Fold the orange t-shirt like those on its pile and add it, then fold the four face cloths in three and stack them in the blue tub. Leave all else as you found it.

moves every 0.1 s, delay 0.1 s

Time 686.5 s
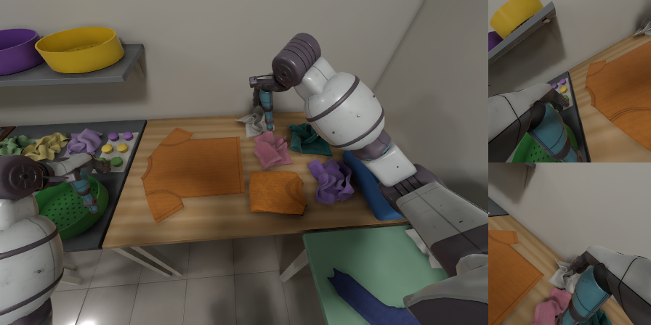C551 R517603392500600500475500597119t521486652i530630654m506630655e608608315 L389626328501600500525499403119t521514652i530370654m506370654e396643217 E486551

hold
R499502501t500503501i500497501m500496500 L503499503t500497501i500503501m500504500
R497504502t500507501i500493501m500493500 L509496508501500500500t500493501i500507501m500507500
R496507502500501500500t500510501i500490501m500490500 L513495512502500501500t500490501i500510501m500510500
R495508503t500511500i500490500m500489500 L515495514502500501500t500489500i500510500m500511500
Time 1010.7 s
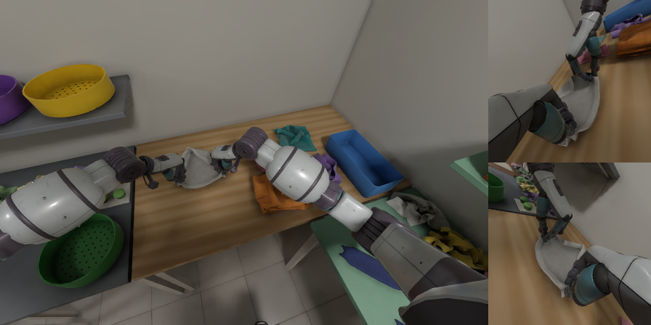C551 R478661373495600500420496560000t522555652i530576653m505570654e594632296 L434662361505600502452504413000t520446652i530437655m505444652e349598248 E493551

R501477501499507504500 L498477503500494497500
R501474502500508504500 L498474504501494496500
R502470504500509504500 L498470506502493496500
R503467505500509504500 L500467508502493496500
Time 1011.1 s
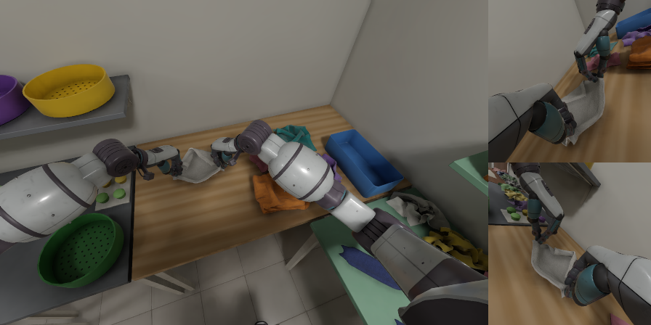C551 R478650374489599500428492569000t522555652i530576653m505570654e594632295 L433651363510599504460508409000t520446652i530437655m505444652e347595247 E493551

R504465507500510504500 L501465510502492496500
R505463508501511505500 L502464511502491495500e498494505
R506462508501511505500 L502462510502491495500
R507460507500511505500 L503460508502491495500
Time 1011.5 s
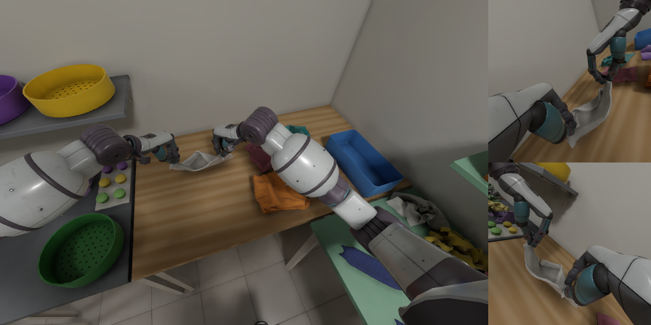C551 R480634377482598503441487579000t522556652i530576653m505570654e593632297 L434635367515598509473513405000t520446652i530437655m505444652e346593248 E493551

R505459504501509504500 L504460504502492496500
R505461502502507503500 L505460502503494497500
R505463501502506503500 L505461502503496498500t502500500i500501499m501494502
R505464501502506503500 L504464501503496498500m501492502
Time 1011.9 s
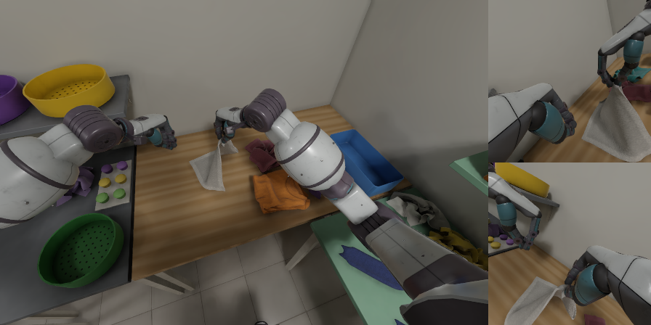C551 R482617378477597507451482585000t522556652i530575653m505570654e591630300 L436618369519597514482518403000t520446652i530436655m505443653e346591251 E493551

R505466500502506502500 L504466501503496498500t501498499i500503498m501494501
R505469500501505502500 L504469500502497498500t502486495i499512496m501501499
R504472499501504501500 L503472500502497499500t503479492i499516494m501505497
R504475499501504501500 L503475500502497499500t502485494i499511495m501504498e499493506
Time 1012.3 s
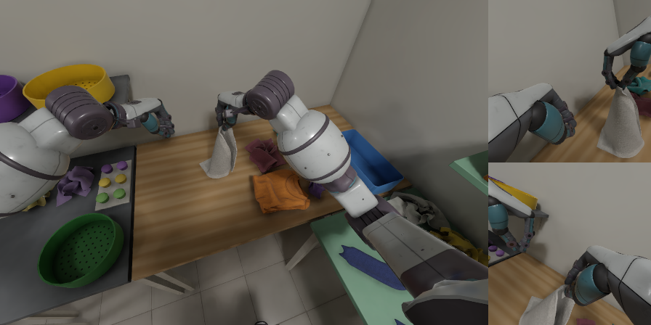C551 R484603378475596511458478588000t522556652i530575653m505570654e589627304 L437604370521596519488522403000t520446652i531436655m506438653e346589253 E493551

R504479499501503501500 L503478500502497499500t501496498i499504498m500499500
R503481499501503501500 L502481499501498499500t500502500i499500500m499498501
R502484498501503501500 L503484499501498499500t500501500i500501500
R502485498501503501500 L502484499
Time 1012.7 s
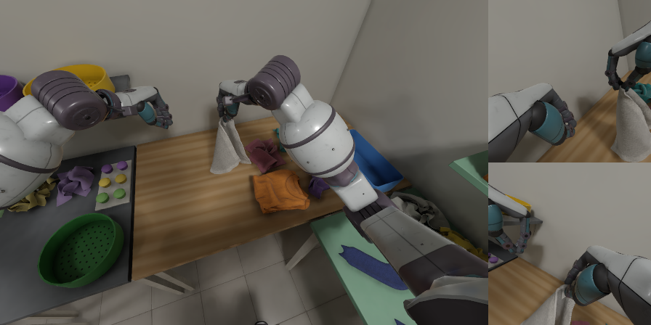C551 R486595378473595514463476590000t522556652i530575653m505570654e588625307 L438596370521595522492524403000t520448652i531435655m505437654e346587256 E493551

R502489499 L501490499501499499500t501499499
L500495500
Lm501500500
hold
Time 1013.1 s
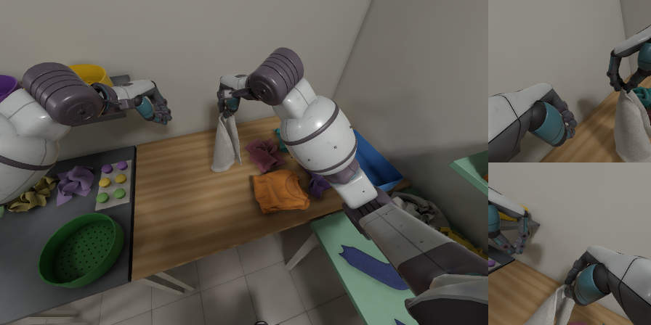C551 R486592378473595515464476590000t522556652i530575653m505570654e587624308 L439593369522595523493525403000t520449652i531435655m505437654e346587256 E493551

hold
R500500500500500501500
Lt501498500
hold
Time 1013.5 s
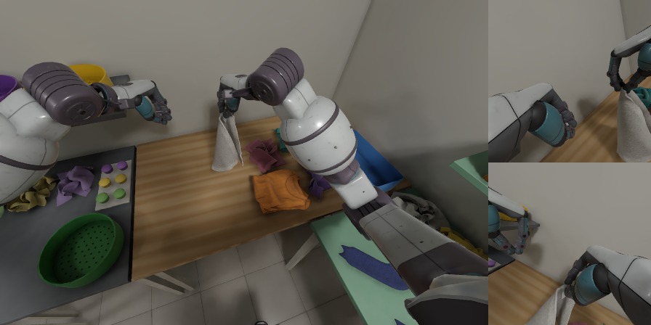C551 R486592378472595515464475590000t522556652i530575653m505570654e587624308 L439593369522595523493525403000t520449652i531435655m506437654e346587256 E493551

hold
hold
hold
hold
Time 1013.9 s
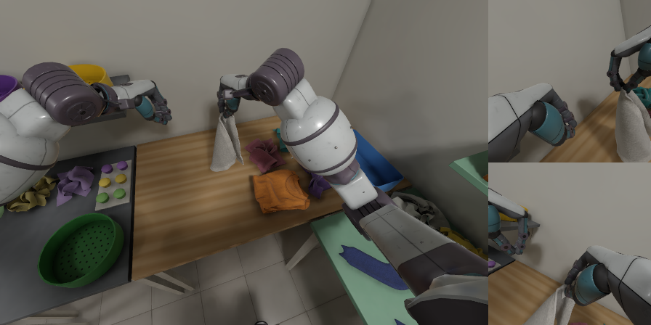C551 R486592378472595515464475590000t522556652i530575653m505570654e587624308 L439593369522595523493525403000t520449652i531435655m506436654e346587256 E493551

hold
hold
hold
hold
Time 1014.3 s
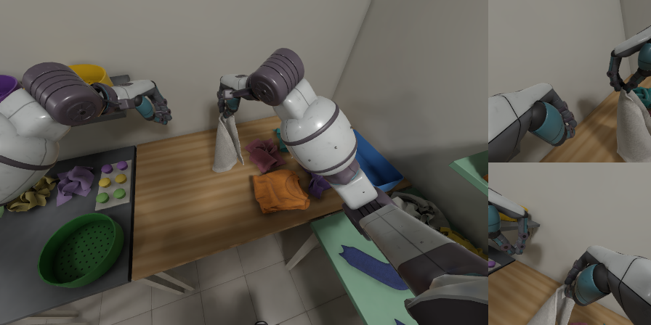C551 R486592378472595515464475590000t522556652i530575653m505570654e587624308 L439593369522595523493525403000t520449652i531435655m506436654e346587256 E493551

hold
hold
Li499502499
hold
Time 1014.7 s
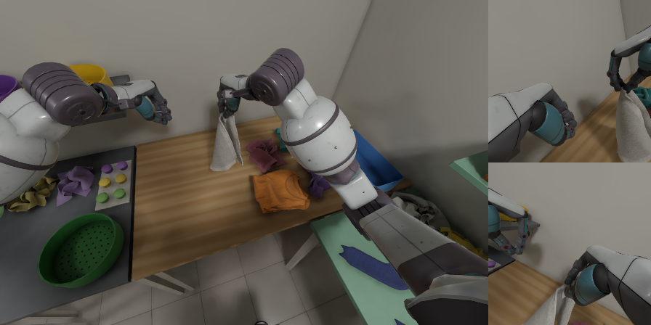C551 R486592378472595515464475590000t522556652i530575653m505570654e587624308 L439593369522595523493525403000t520449652i531435655m506436654e346587256 E493551

hold
hold
hold
hold
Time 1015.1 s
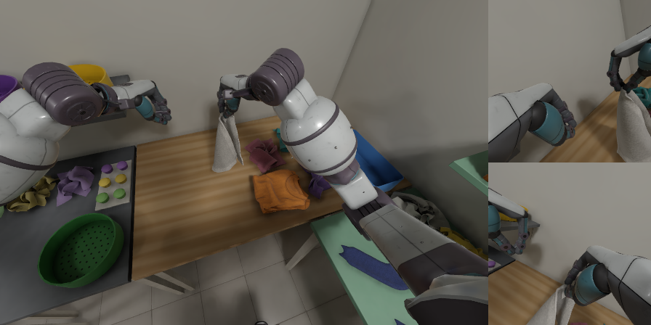C551 R486592378472595515464475590000t522556652i530575653m505570654e587624308 L439593369522595523493525403000t520449652i530435655m506436654e346587256 E493551

hold
hold
hold
hold
